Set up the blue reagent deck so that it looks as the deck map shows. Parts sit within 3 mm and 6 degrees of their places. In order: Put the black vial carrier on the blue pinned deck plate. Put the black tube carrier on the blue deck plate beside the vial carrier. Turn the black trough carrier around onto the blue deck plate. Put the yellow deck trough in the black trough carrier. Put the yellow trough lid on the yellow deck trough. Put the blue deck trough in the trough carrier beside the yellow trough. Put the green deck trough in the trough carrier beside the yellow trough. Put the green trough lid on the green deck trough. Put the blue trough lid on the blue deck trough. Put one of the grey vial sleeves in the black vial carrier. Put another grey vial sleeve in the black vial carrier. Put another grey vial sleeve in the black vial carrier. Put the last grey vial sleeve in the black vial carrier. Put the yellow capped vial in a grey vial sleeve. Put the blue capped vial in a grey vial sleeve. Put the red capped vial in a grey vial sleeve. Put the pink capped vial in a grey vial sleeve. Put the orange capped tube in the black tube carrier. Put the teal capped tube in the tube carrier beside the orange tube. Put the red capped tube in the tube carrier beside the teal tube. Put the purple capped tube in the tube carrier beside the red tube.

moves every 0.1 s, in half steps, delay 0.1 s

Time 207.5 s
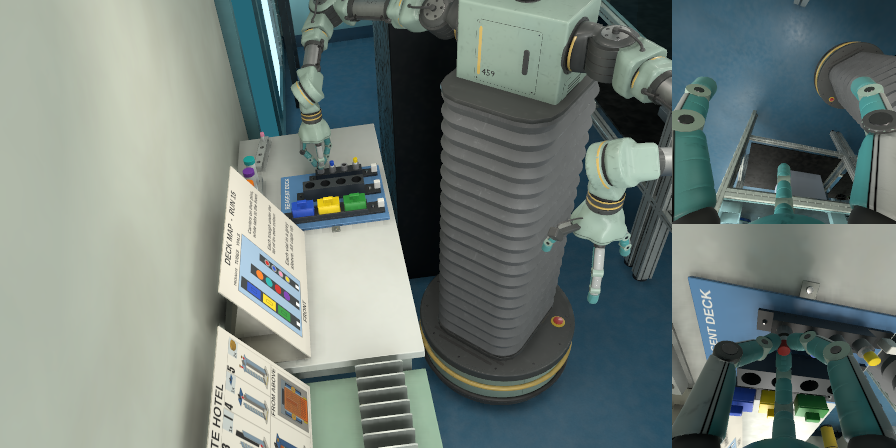C543 R458766607502600495597497475009t500487646i511506646m489506647e476674670 L597716442500600500424500565142t500582647i571459647m429459647e664669462

Ri494497498
R502498502
hold
R502498502
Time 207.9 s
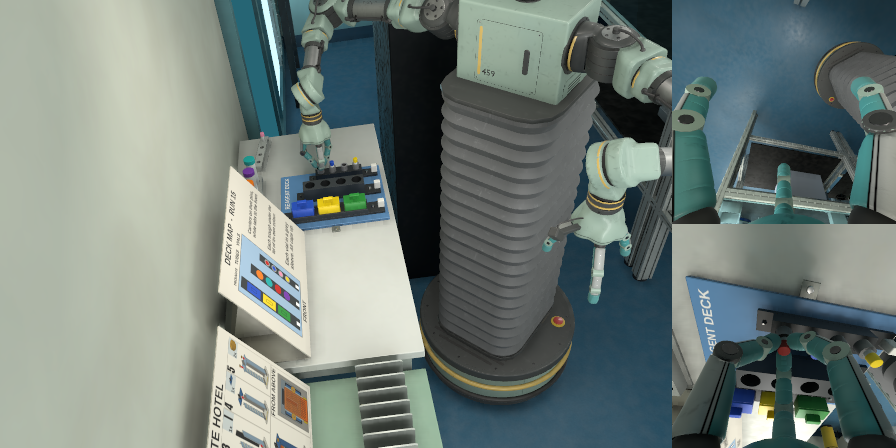C543 R458766607502600495597497475009t500487646i511506647m489506647e475674669 L597717442500600500424500565142t500582647i571459647m429459647e664669462

hold
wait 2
R502496502t500504498i495498497m506496496
R502494502t500502499i498499499m502498499
Rt500499500i501500500m499500500
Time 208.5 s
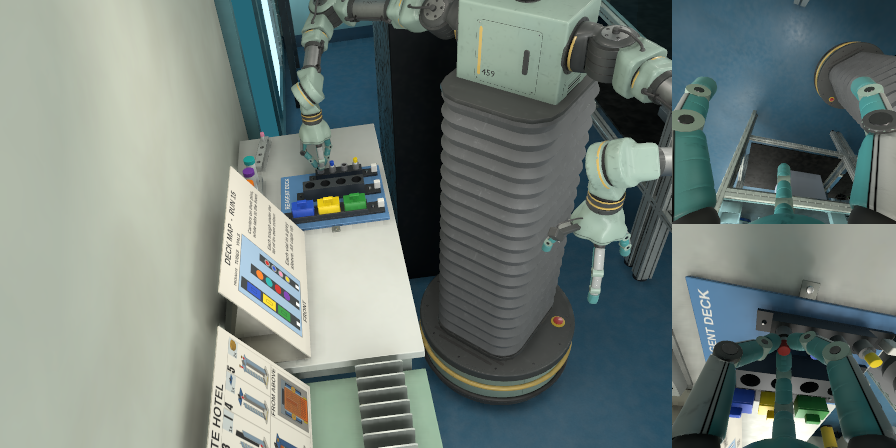C543 R459766607502600495597497475009t500487646i511506647m489506647e475674669 L597717442500600500424500565142t500582647i571459647m429459647e664669462

R500490502t500498500i502501500m499501500
R500480502t500497500i503502500m498502500
R499466504t500496500i504502500m497502500
R492456513i504502500m496502500
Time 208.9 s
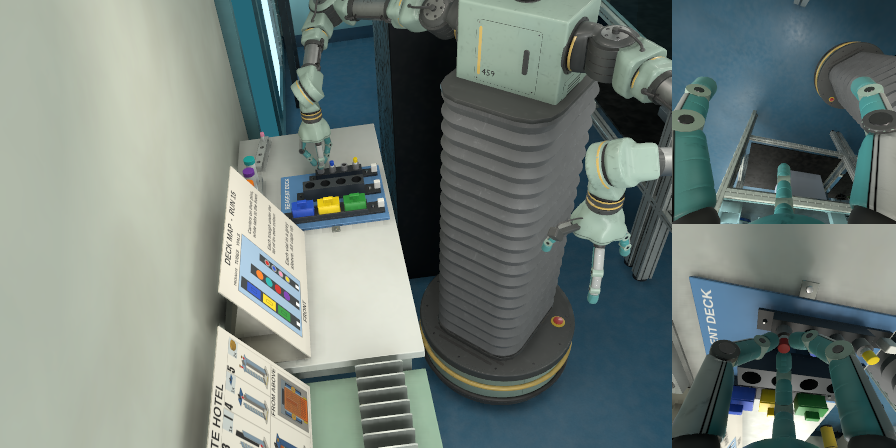C543 R458764607501600495597497475015t500484646i514507647m487507647e476673670 L597717442500600500424500565142t500582647i571459647m429459647e664669462

R477454529500504502500
R454466552500508502500t500499500i501501500
R435482575500512502500t500499500
R420494590500514502500
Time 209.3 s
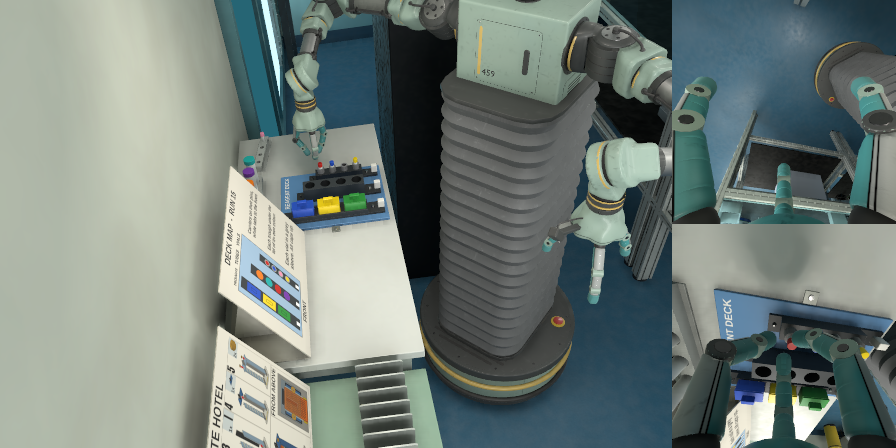C543 R453758612500600495596498472021t500482647i516509647m484509647e478668673 L597717442500600500424500565142t500582647i571459647m429459647e664669462

R415498597500518504500
R413498597502520504500
R413498597502522504500
R415498597502522504500
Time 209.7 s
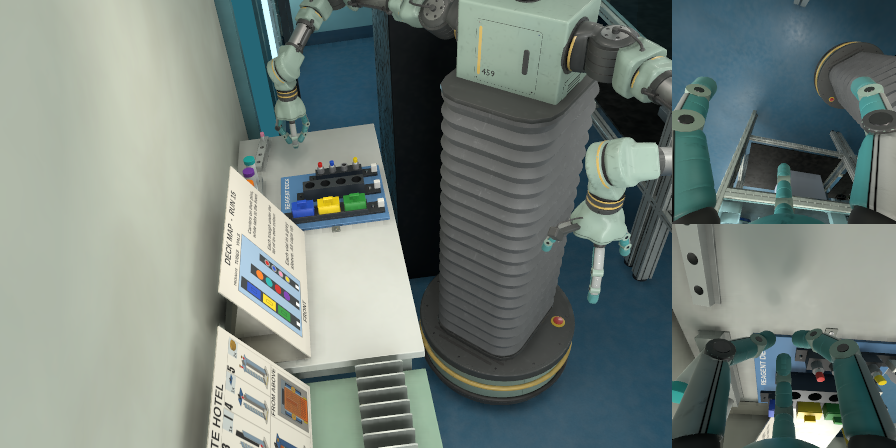C543 R438758629499600496592500462022t500481647i516509647m483509647e480663677 L597716442500600500424500565142t500582647i571459647m429459647e664669462

R415496599503522506500
R415496597503520506500
R415498597504520503500
R417508593502516504500
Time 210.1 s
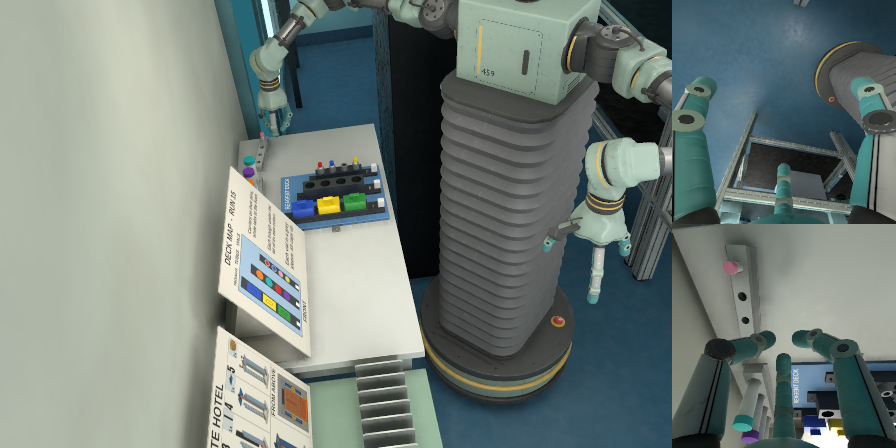C543 R422758647496600498587502450022t500481647i516509647m483509647e480664677 L597716442500600500424500565142t500582647i571459647m429459647e664669462

R424518586502514504500
R440528570502510504500
R460530549
R481522527502504502500
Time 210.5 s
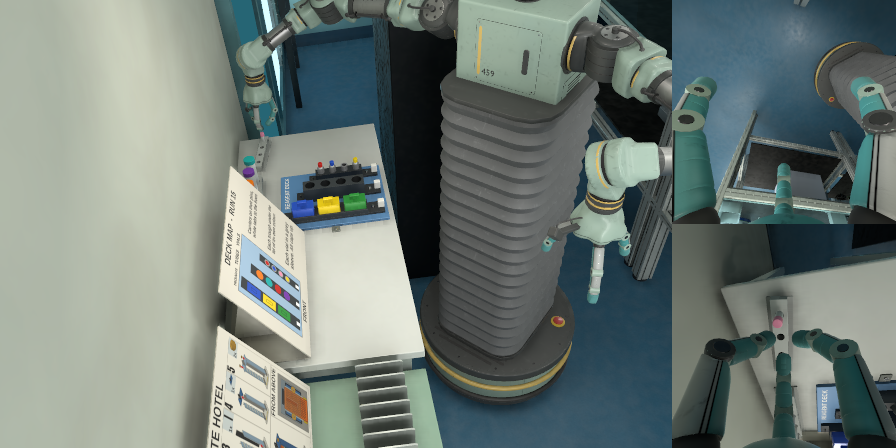C543 R409761661495600499582503443022t500481647i516509647m483509647e477672671 L597716442500600500424500565142t500582647i571459647m429459647e664669462

hold
hold
hold
hold
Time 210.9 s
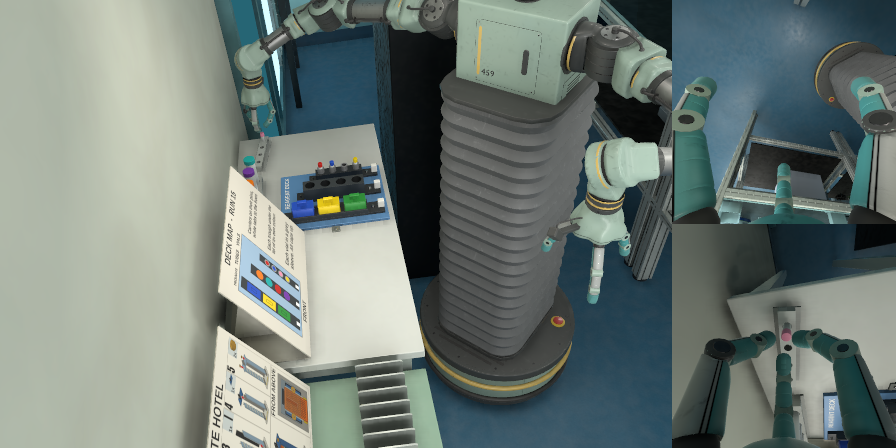C543 R408764663495600499581504442022t500481647i516509647m483509647e475676669 L597716442500600500424500565142t500582647i571459647m429459647e664669462

hold
hold
R502496498
hold
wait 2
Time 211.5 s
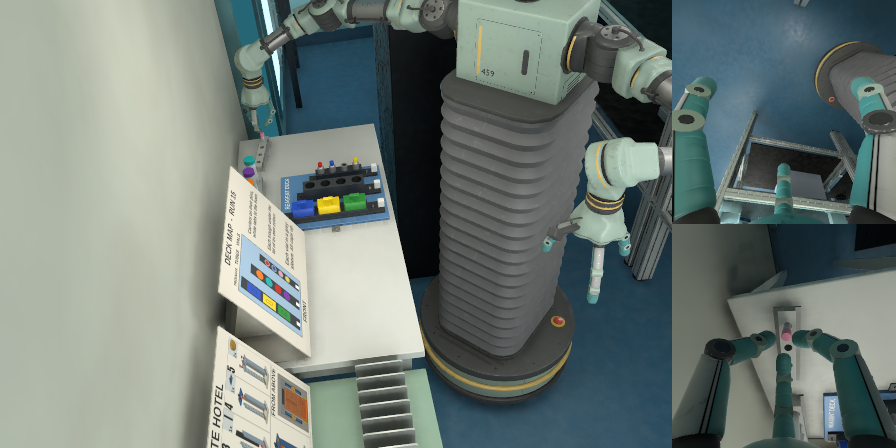C543 R407764663494600500581504442022t500481647i516509647m483509647e475675669 L597716442500600500424500565142t500582647i571459647m429459647e664669462

R506502499
R506512499500500498500
R506524499
R504534500
R504532500
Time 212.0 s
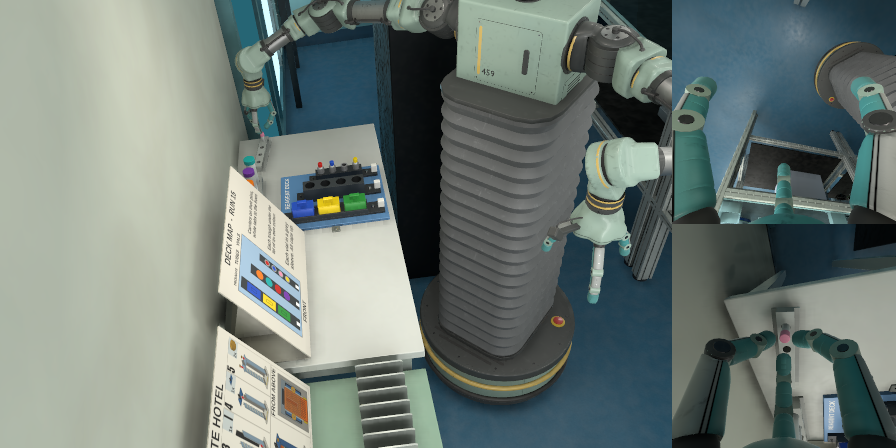C543 R408766663495600500581504442022t500481647i516509647m483509647e475677668 L597716442500600500424500565142t500582647i571459647m429459647e664669462

R504524500
hold
hold
hold
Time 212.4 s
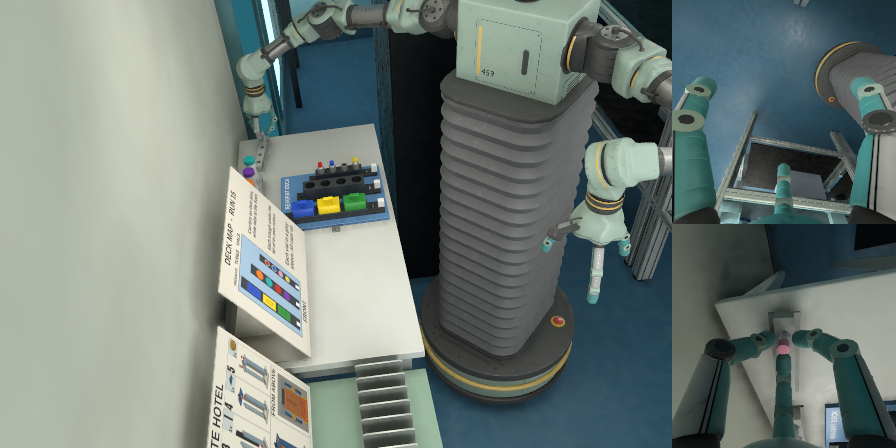C543 R408771663496600500581503442022t500481647i516509647m483509647e474681666 L597716442500600500424500565142t500582647i571459647m429459647e664669462

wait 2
Rt500505500i496498500m505497500
hold
Rt500505500i495498500m506497500
Rt500505500i495497500m506497499
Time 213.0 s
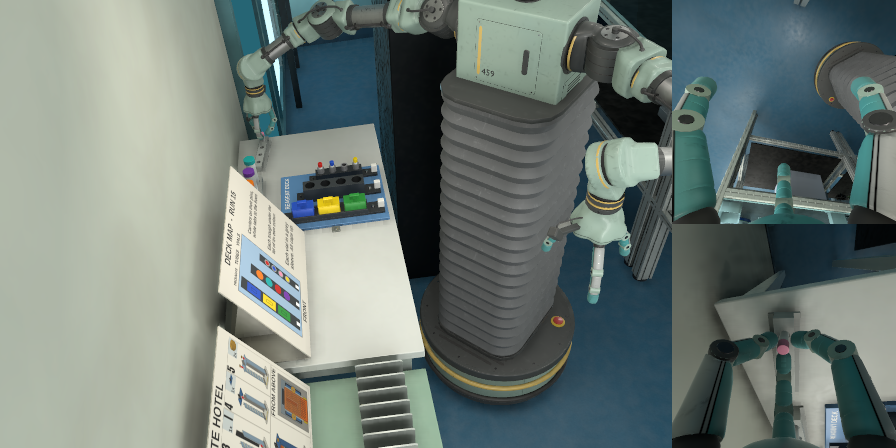C543 R408771663495600500581504442015t500485647i514508647m486507647e474680666 L597716442500600500424500565142t500582647i571459647m429459647e664669462

Rt500505500i495497500m506497499
Rt500502499i497498498m504498498
Rt500504497i493496495m508496495
Rt500505497i492496495m508495495
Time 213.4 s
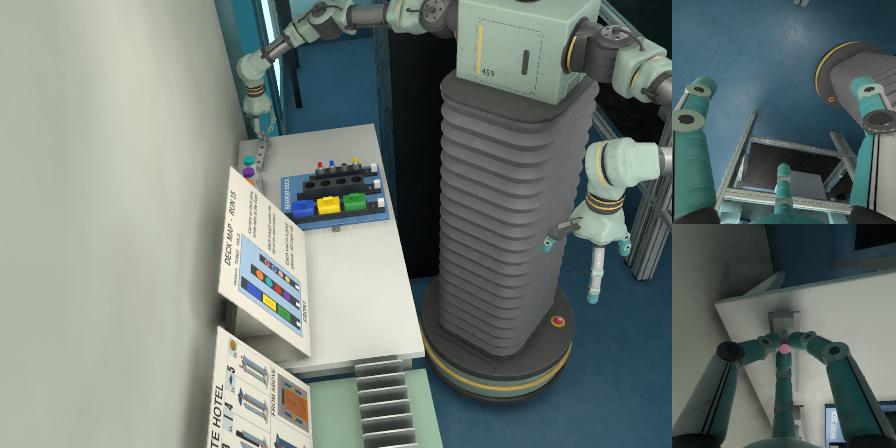C543 R408771663495600500581504442010t500487647i512507648m489506648e474680666 L597716442500600500424500565142t500582647i571459647m429459647e664669462

R502490500t500505497m507496496
R502476500i493496496
R506450497
R513420494
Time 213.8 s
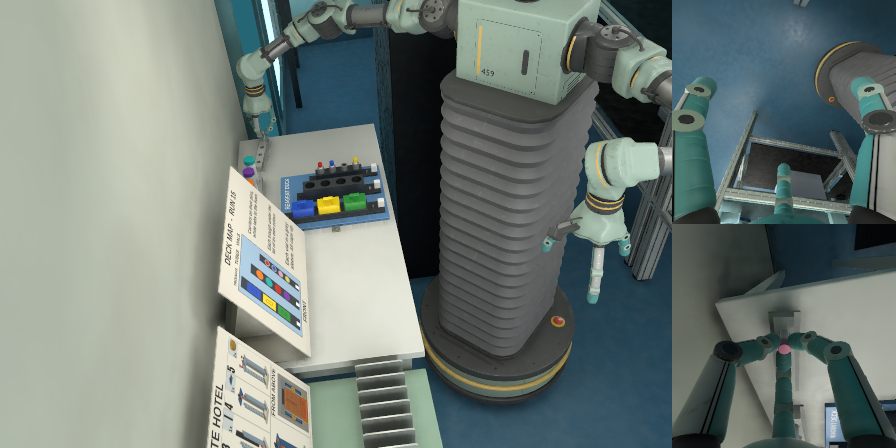C543 R408770663495600500581503442009t500487646i511506647m490505647e474680666 L597716442500600500424500565142t500582647i571459647m429459647e664669462

R532404480500498500500
R552404463
R576426444498494500500
R592456430498494500500e536442544
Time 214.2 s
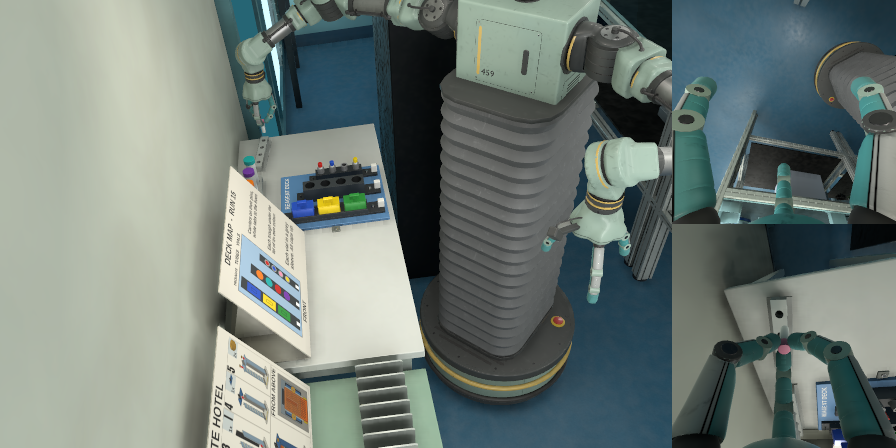C543 R412756660495600500582504443009t500487646i511506646m490505647e478668674 L597716442500600500424500565142t500582647i571459647m429459647e664669462

R601480423500492500500e530460533
R605494419500490500500e523474523
R605496421500488498500e516474514
R605498421498486498500
